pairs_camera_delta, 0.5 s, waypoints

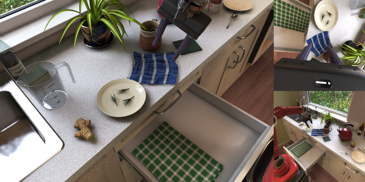R 94 -135 657, -21 44 87, -77 -62 13, 68. Camera 882, -7 -65 -76

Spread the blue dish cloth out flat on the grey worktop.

position x=+10 y=-3 z=-12 rotation rx=+0.2 ry=+2.7 rz=+2.3 grip=+3
